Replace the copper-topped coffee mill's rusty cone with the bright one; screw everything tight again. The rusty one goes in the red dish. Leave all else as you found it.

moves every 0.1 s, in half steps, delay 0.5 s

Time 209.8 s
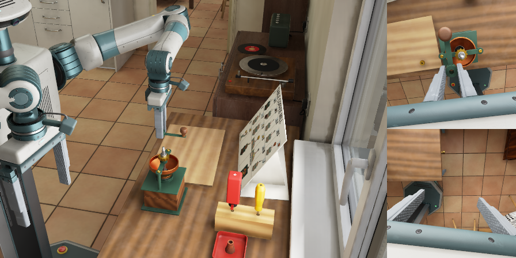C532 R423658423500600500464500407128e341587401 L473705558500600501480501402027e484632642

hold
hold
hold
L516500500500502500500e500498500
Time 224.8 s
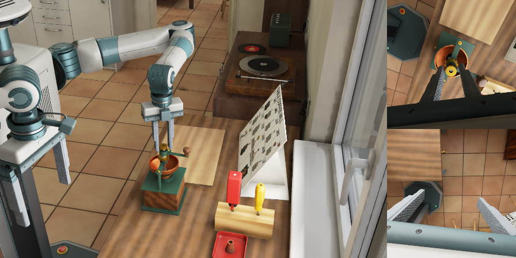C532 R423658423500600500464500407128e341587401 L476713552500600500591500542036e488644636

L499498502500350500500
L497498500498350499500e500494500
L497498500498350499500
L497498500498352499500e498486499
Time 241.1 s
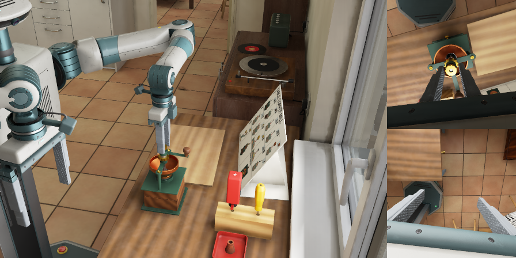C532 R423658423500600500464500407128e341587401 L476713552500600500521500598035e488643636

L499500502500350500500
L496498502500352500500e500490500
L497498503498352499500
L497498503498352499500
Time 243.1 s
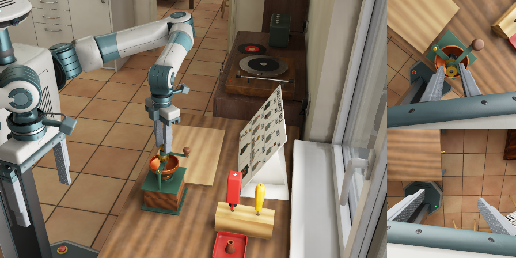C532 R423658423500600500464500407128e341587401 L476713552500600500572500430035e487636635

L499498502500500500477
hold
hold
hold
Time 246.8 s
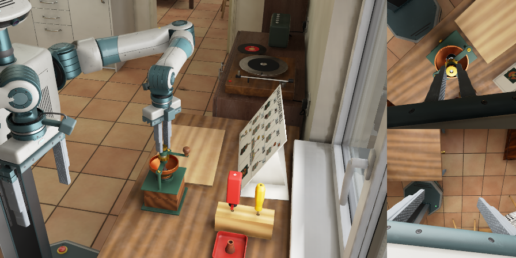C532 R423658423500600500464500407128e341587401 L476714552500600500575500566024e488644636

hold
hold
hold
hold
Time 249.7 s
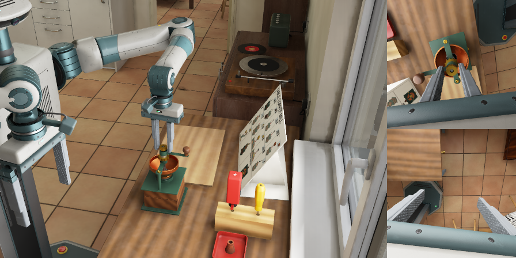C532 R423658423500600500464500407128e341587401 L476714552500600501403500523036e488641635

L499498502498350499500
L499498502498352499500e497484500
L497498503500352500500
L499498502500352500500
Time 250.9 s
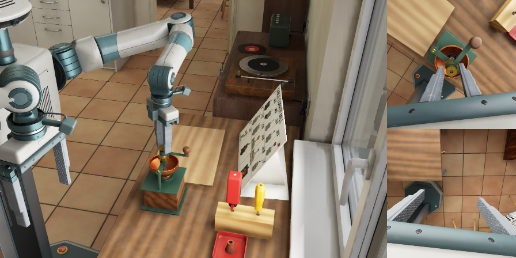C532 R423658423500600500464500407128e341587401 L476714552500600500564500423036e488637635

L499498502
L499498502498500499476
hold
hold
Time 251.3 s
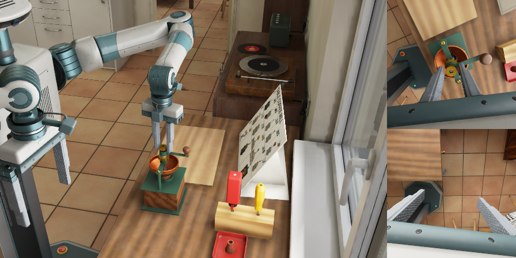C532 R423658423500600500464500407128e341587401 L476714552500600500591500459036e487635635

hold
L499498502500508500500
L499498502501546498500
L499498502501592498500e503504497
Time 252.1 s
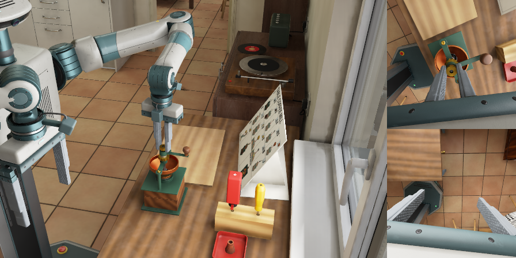C532 R423658423500600500464500407128e341587401 L476714552500600500590500457023e487636636

L499498502500648500500
L499498502500650500500
L499498502500650500500e501508498
L497498503500650500500
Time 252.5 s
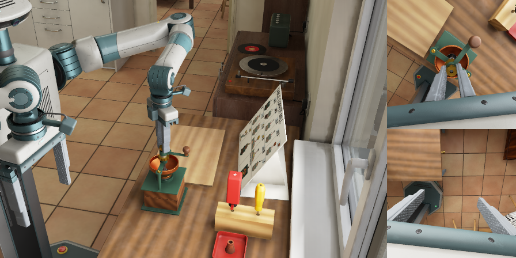C532 R423658423500600500464500407128e341587401 L476714552500600500545500411023e488637635

L499498504500648500500
L499498504500648500500e500506500
L499498504500648500500
L499498504500650500500
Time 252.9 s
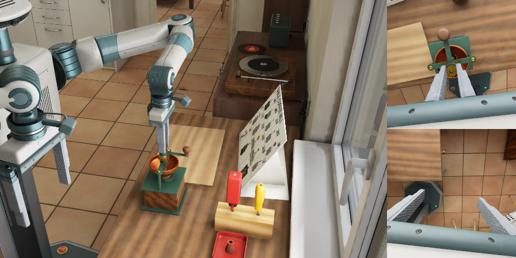C532 R423658423500600500464500407128e340587401 L476714552500600500464500407023e488638636

L499498504501650498500
L500498503501650498500e503506497
L502498504501648498500
L502498504501648498500
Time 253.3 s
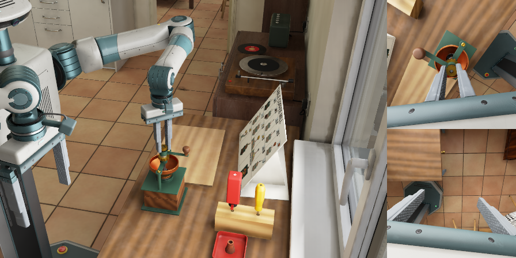C532 R423658423500600500464500407128e340587401 L476714552500600500407500463023e488640636

L502498504501650498500e501506498
L502498504501650498500
L502498504501650498500
L502498504501650498500e501504498
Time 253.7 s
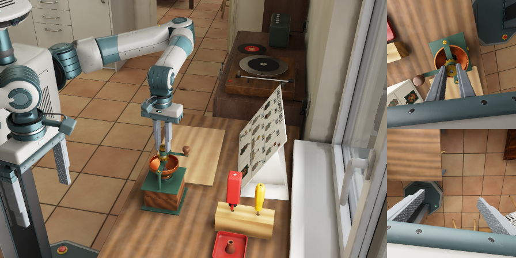C532 R423658423500600500464500407128e340587401 L476714552500600500410500544023e488641636

L502498504501650498500
L500498503501650498500
L500498503500650500500
L500498503500650500500e501506498
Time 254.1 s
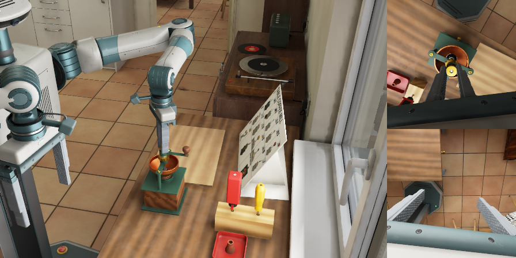C532 R423658423500600500464500407128e341587401 L476714552500600500472500596023e488642636

L500498503500652500500
L500498503500644500500
L500498503501606498500
L500498503500562497500
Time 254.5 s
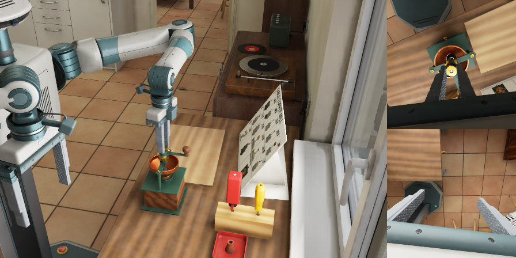C532 R423658423500600500464500407128e341587401 L476714552500600500551500586023e488643636

hold
hold
hold
L502498501500504500500
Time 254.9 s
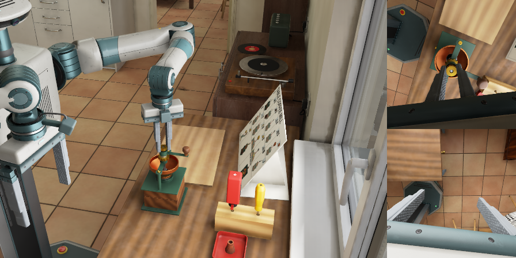C532 R423658423500600500464500407128e341587401 L476714552500600500597500523023e489645636

hold
hold
hold
L502498501500502500526
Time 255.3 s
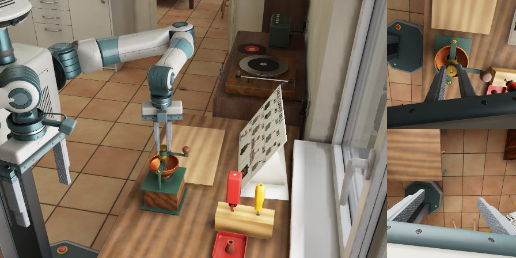C532 R423658423500600500464500407128e341587401 L476714552500600500600500506024e489645636

hold
L499498502
hold
L496494502
L496486502
L497470500e498476499
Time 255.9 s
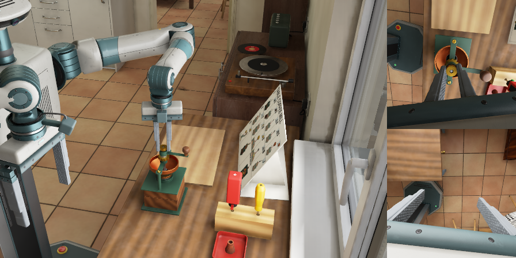C532 R423658423500600500464500407128e341587401 L476714552500600500600500505036e489646636

L499448502
L492426488
L480408468
L464408438500500500520
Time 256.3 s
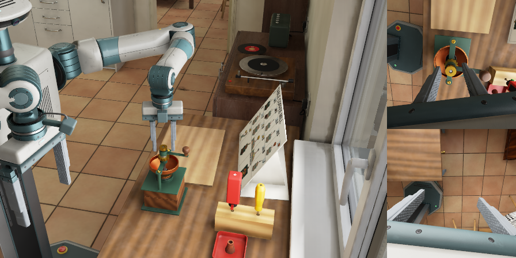C532 R423658423500600500464500407128e341587401 L476714552500600500600500505050e489645636

L452422409e521438392
L440444388
L433462378
L432476376
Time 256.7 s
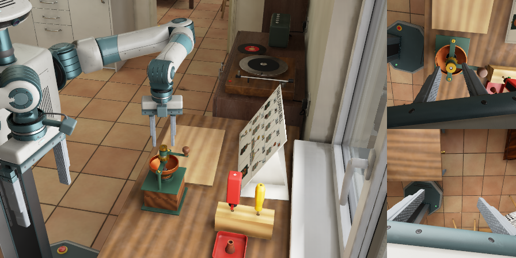C532 R423658423500600500464500407128e341587401 L476707552500600500600500505050e488641636

L432484376e505472349
L439490390e498476367
L452494414
L467496446
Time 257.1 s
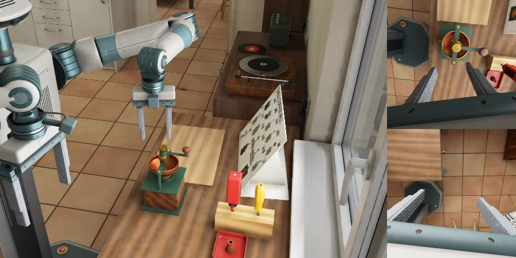C532 R423658423500600500464500407128e341587401 L470694539500600500600500505070e491631621

L484498473
hold
hold
hold
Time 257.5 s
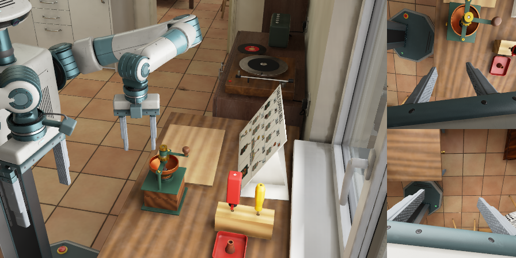C532 R423658423500600500464500407128e341587401 L459691519500600501600500505070e493626597

hold
hold
hold
hold
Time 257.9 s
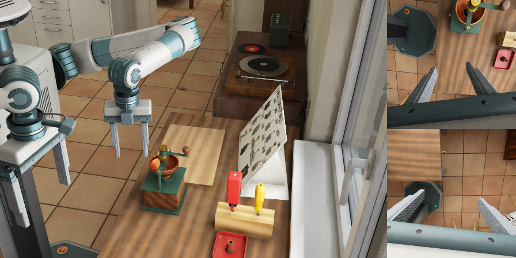C532 R423658423500600500464500407128e341587401 L455691512500600500600500505070e492624588

hold
hold
hold
hold
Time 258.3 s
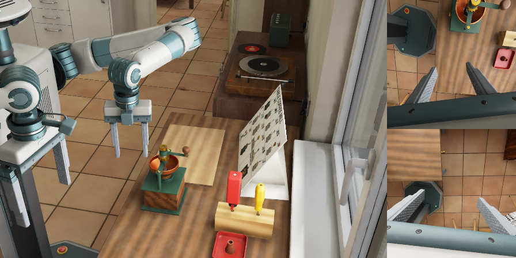C532 R423658423500600500464500407128e340587401 L455691512500600500600500505070e492624588

hold
hold
hold
hold
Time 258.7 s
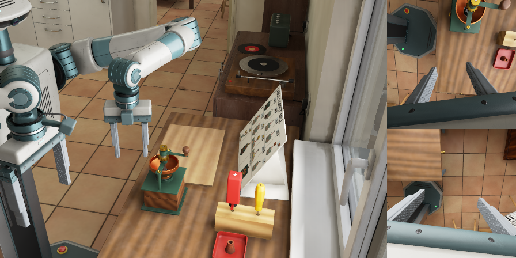C532 R423658423500600500464500407128e340587401 L455691512500600500600500505070e492624588

hold
hold
hold
hold
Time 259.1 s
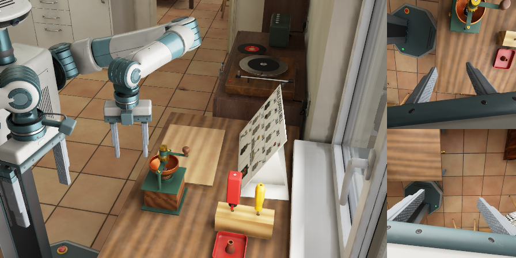C532 R423658423500600500464500407128e340587401 L455691512500600500600500505070e492624588

done
